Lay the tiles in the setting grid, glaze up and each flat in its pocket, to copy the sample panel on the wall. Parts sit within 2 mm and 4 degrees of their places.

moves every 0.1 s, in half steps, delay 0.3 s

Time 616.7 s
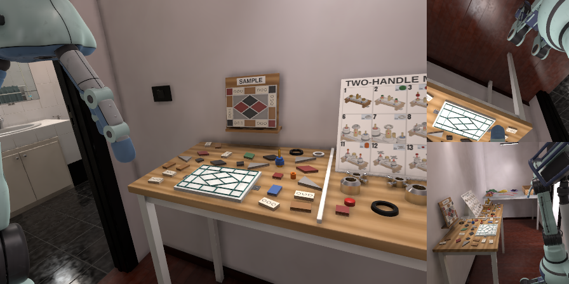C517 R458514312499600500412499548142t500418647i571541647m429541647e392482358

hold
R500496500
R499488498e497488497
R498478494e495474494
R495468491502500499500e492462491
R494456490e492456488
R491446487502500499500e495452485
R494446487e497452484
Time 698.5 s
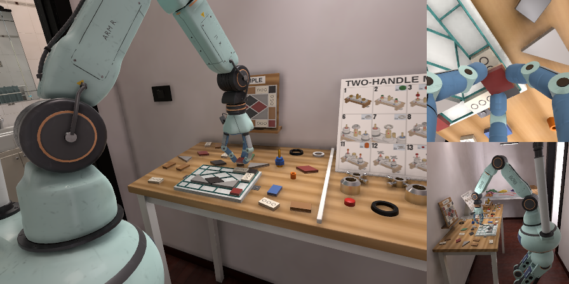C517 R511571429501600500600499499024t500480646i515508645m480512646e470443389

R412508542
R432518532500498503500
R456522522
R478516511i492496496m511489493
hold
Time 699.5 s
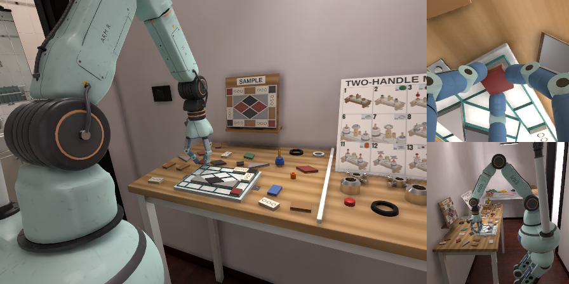C517 R481575443500600500600500502024t500479647i514509645m480511646e458443397

R503508500
R500510500i493496497m512490494
R500512500
R500508500
hold
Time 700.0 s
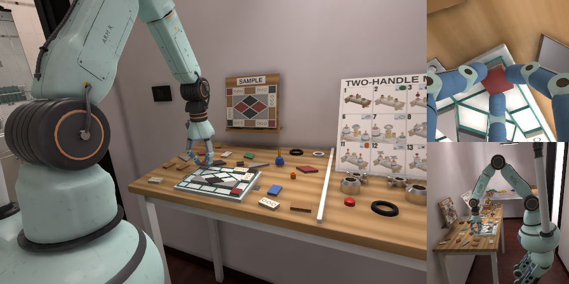C517 R482576443499600500600501505024t500479647i514509645m480511646e459443398

hold
Rt499508497i495497498m509492496
Rt500503499i498499499m503497499
Rt500499500i501501500m499500500
Rt500497500i503502500m497501500
Rt500496500i504502500m497502500
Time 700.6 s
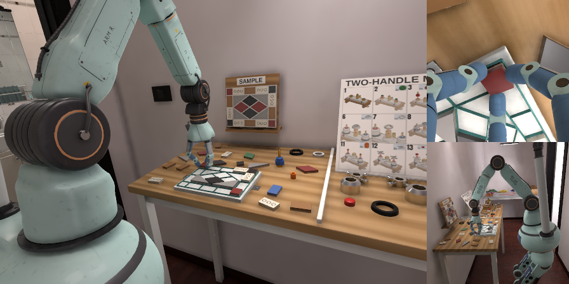C517 R482578443499600500600501505025t500479647i514509646m480511646e460444399

hold
Rt500498500i505502500
Rt500499500m501500500
hold
Rt500499500i502501501
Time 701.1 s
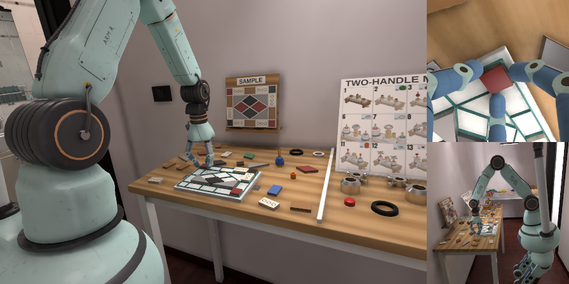C517 R482578443499600500600501505033t500475647i518511646m476513647e460444399

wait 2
R499480514500490497500t500492500i507504500m493504500
R500462531500478497500
R499466548500470500500i506504500
R501478562500466500500
R502490570500464500500
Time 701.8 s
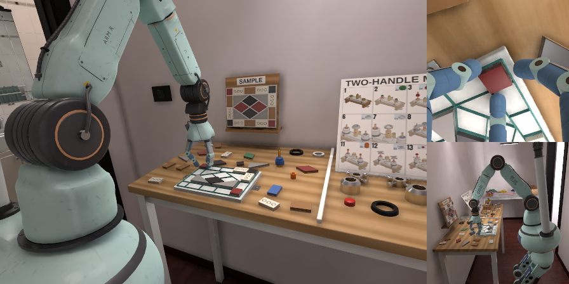C517 R482576444500600500600500508039t500472647i523513647m476514647e459444398

R500496571500462500500
R502500570500460500500
R501500568500462500500
R500500571502462499500
R500500571502462499500
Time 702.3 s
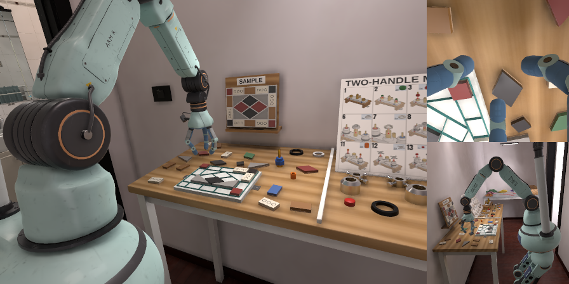C517 R483571461500600500592500539052t500466647i529517647m470517647e458447404

R501500568500462500500
R502500570500462500500
R502502570502462499500
R500502571502462499500
R500502571502464499500
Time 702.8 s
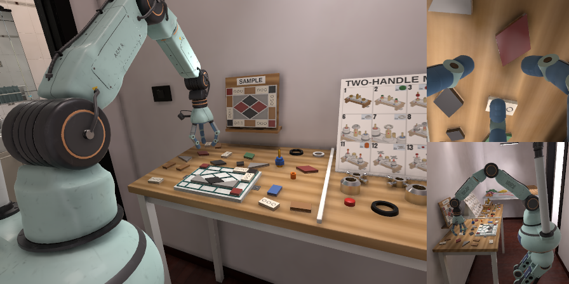C517 R483570480500600499572500570052t500466647i529517647m470517647e459457414

R502504570500462500500
R501510568500462500500
R499516564503464500500
R501526550503468500500
R500532534502476499500
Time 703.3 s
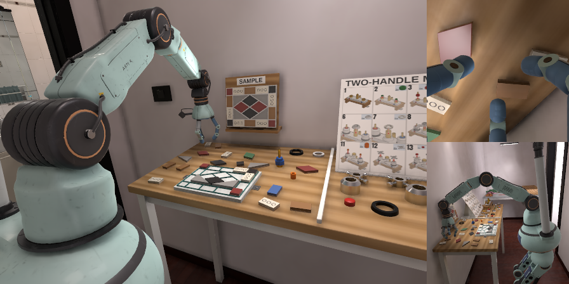C517 R483571499501600499542501591052t500466647i529517647m470517647e459472425

R502522517502488499500
R500508506
hold
R500500500500500500500
hold
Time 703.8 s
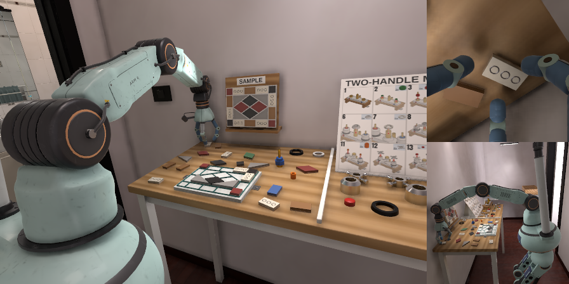C517 R483577511501600500518500598052t500466647i529517647m470517647e459487432

hold
R500510500t500506500i496497500m504497500
R502518499500498500500
R503520500t500506500i496497500m505498500
R500516500t500506500i495498500m505498500
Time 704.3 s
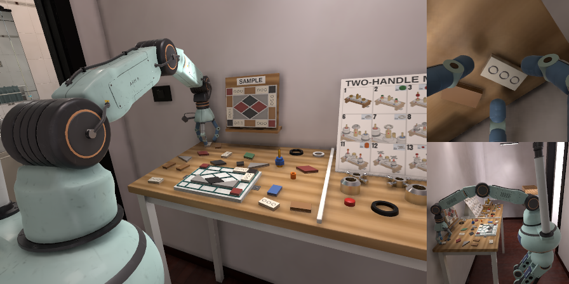C517 R484577511501600500518500598052t500466647i529517647m470517647e459487432

R500510500t500506500i495498500m505498500
R500504500t500506500i495498500m504497500
R500502500t500506500i496497500m504497500
Rt500506500i496497500m504497500
Rt500501500i495497500m505497500
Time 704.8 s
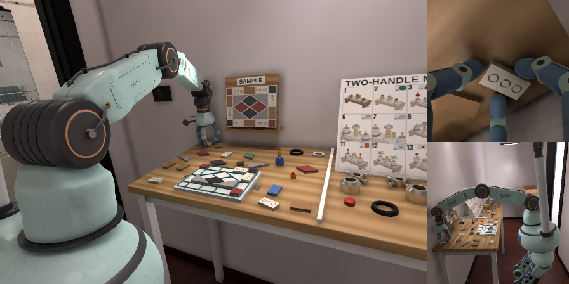C517 R484581511501600500517500598036t500475647i523514647m477514647e460490433

Rt500503498i496498498m504498498
Rt500506497i492496496m508496496
Rt500510495i488493493m513494493
Rt500510496i487493494
Rm512494494
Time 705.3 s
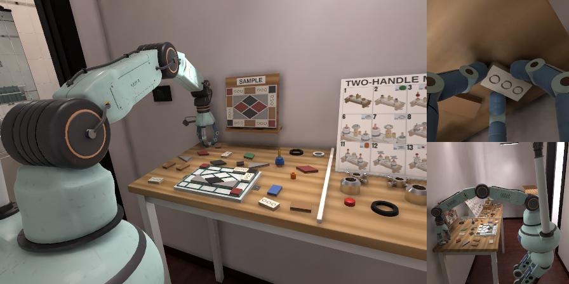C517 R484581511501600500517500598028t500480647i520511647m480511647e460490433

R500496500
R502476493498492501500i487494494
R503456482500482500500
R506452458500474500500
R507460438500468500500
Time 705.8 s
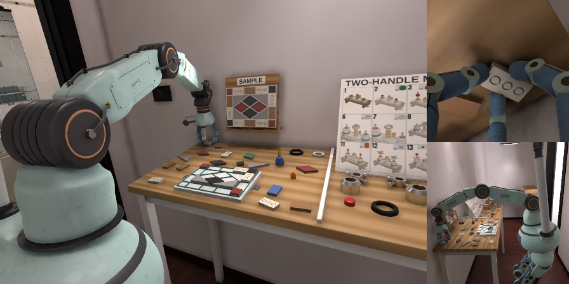C517 R484581511501600500517500598025t500482646i519510646m481511646e460490433

R508474427500464500500
R510486423498462501500
R512494421498464501500
R512498421500464500500
R510500420499464498500
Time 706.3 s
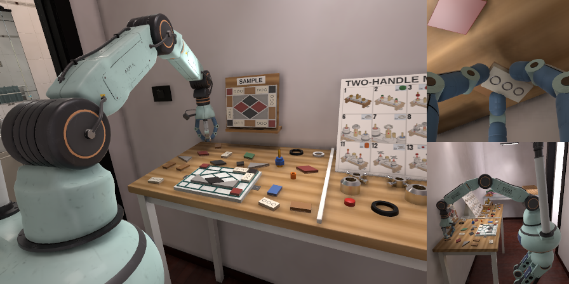C517 R485571499500600501492499600025t500482646i519511646m481511646e460471424

R510500420497464500500
R510498423497464500500
R512500421500464500500
R510500420500464500500
R510498420497464500500
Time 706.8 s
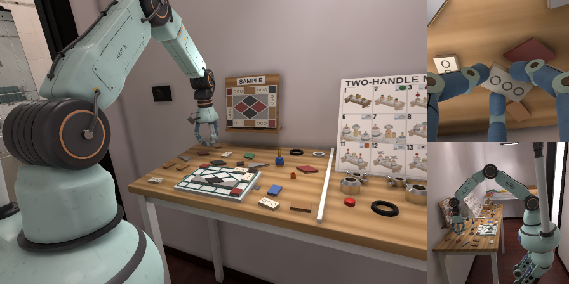C517 R488571477500600500459500591025t500482646i519511646m481511646e461457412

R510498420497464500500
R510502423500464500500
R512504421500462500500
R511508424499464498500
R507516438499472498500
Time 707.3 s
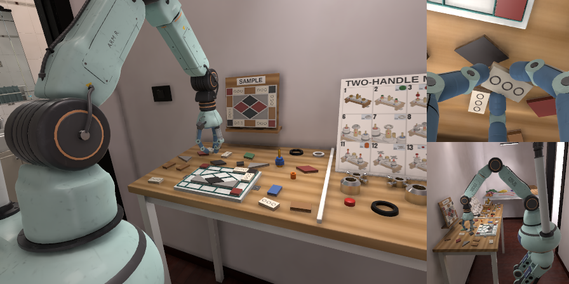C517 R491570455499600500430499571025t500482646i519511646m481511646e462447401

R503522458497480500500t500508497i487495494m513495495
R503516479
R502506493500496500500
R500500500
hold
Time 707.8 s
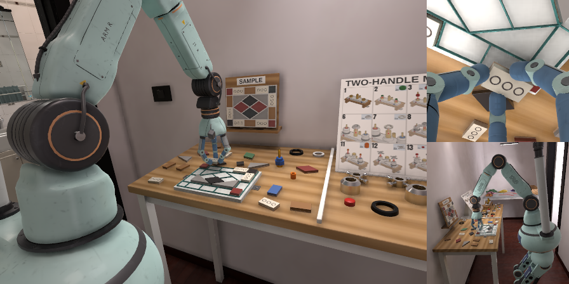C517 R493574437499600500413499548025t500482646i519511646m481511646e463443394

hold
hold
R502502499499500498500
R502506499499498498500
R502508499
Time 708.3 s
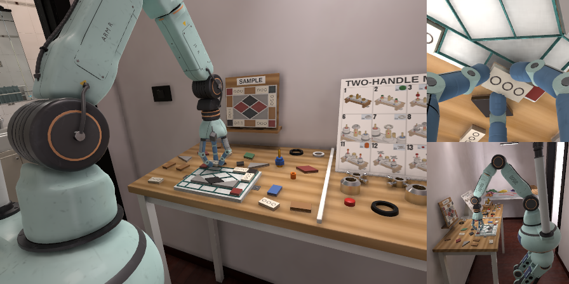C517 R493575437499600500412499547025t500483646i518511646m481511646e463443394

R501508502
R500510500
R500512500
R500508500
hold
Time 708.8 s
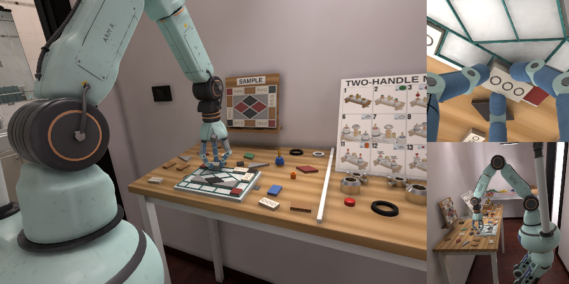C517 R494576436500600500411500546025t500483646i518511646m481511646e464444395

hold
Rt500503498i493497497m507497497
Rt500501500i499500500m501500500
Rt500498500i502501500m498501500
R500502500t500496500i504502500m497502500
Rt500496500m497502500
hold
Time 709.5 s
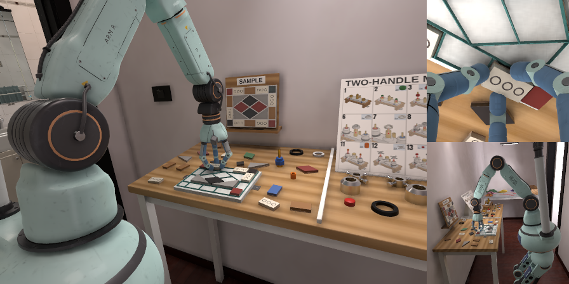C517 R493578436500600500411500546026t500482646i519512646m480511647e464444396

Rt500496500i500499500m500500499
Ri500499500m501500500
hold
hold
R499478514500508500500t500497500i502501500m498501500
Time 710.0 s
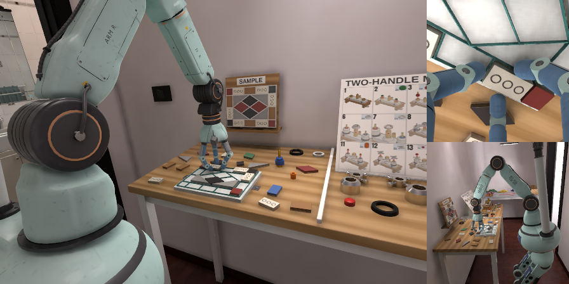C517 R493578436500600500411500546035t500477646i523513646m477513647e465444396

R496460532500518500500
R492464552499528498500
R491478569499534498500
R491490579499538498500
R493498580499538498500
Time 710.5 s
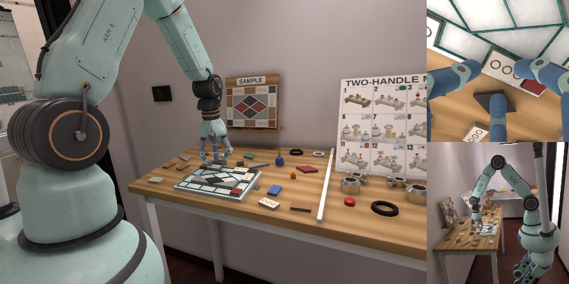C517 R493574440500600500414500552039t500473646i523513646m476514647e463443395

R490500580502536499500
R490500580502538499500
R491500579502538499500
R491500579502536499500
R493500580502536499500
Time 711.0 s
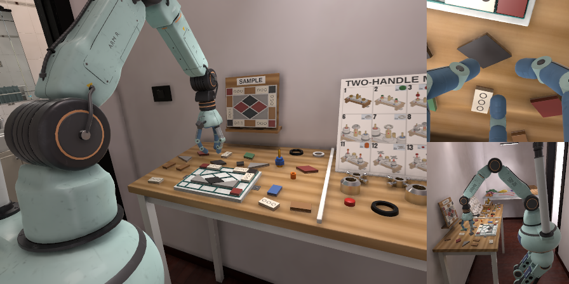C517 R491571460502600498437503577040t500472646i524514646m476514647e461449404

R494502579502536496500
R503502580502538496500
R511502577502538499500
R524506574502536499500
R529514567503536497500
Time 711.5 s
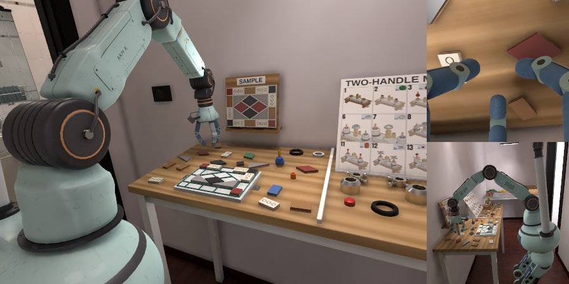C517 R489570482504600497468504595040t500472646i524514646m476514647e461460416

R525528547503530497500
R514536525503520497500
R506526510502512499500
hold
hold
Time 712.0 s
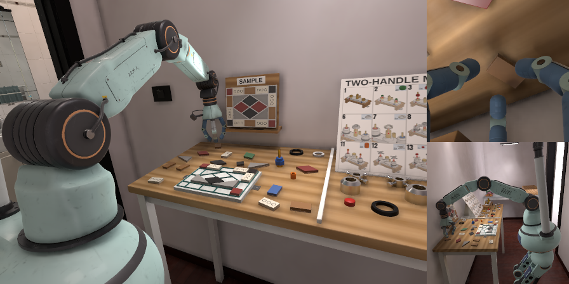C517 R494574500505600496501504600040t500472646i524514646m476514647e463479427

hold
R502504499502498499500
R503510497
R502514499
R502516499
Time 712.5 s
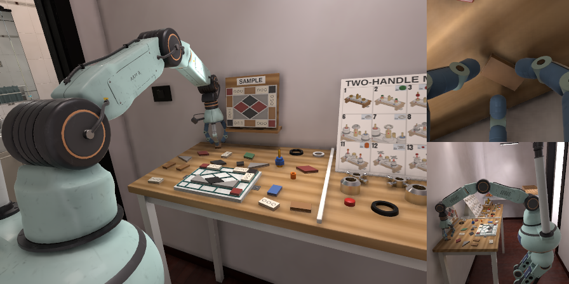C517 R495577501505600497506503600040t500472646i524514646m476514647e464482428

R500514500
R500510500
hold
hold
hold
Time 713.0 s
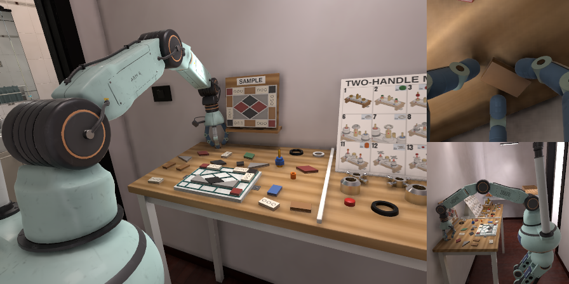C517 R496580501506600497505503600040t500472646i524514646m476514647e464483428

Rt500504500i496498500m504497500
hold
Rt500504500i496498500m504497500
Rt500504500i496498500m505497500
Rt500504500i496498500
Rt500504500i500501500m501500500
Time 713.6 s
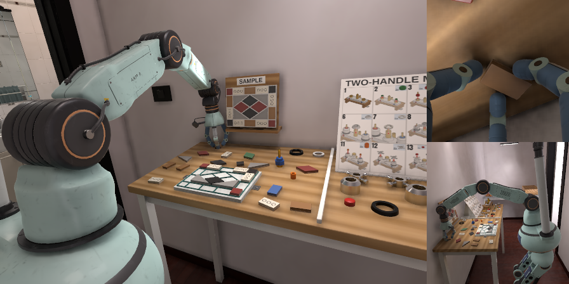C517 R496581501506600497505502600033t500475646i521512646m479512647e464483429

Rt500504501i500501500
Rt500502499i495498498m506497498
Rt500505497i490494495m511494495
Rt500508496i485491493m515491493
Rt500508496m514493493
Rm513495494
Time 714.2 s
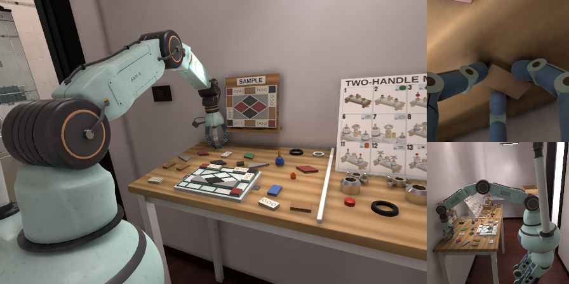C517 R496581501506600497505502600028t500480647i520512647m481511647e464483429

Rt500505497i490495496m509499497
Rt500505498i489494496m510499497
Rt500506498i488494495m511498496
Rt500503499i494497497m506499498
Rt500499501i500500499m500500499
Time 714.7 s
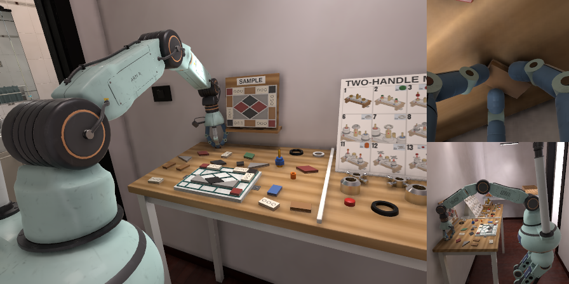C517 R496580501506600497505502600022t500482645i518510646m483507645e464483428

Rt500496501i502501500m498501500
Rt500494500i504503500m496502500
Rt500492501i505504501m493505501
Rt500492501i505504500m493506501
Rt500495501i502502500m495505501
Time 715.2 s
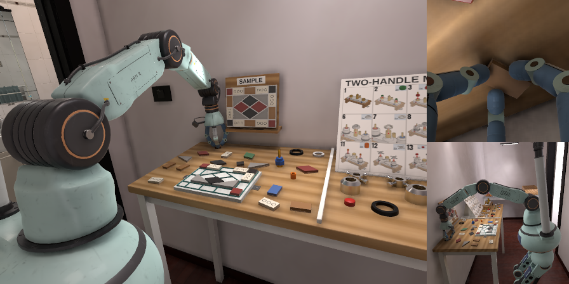C517 R495580501506600497505502600024t500481645i520510646m482508645e464483428

Rm498503501
hold
hold
R500494500m501500500
R500486500
R500480500
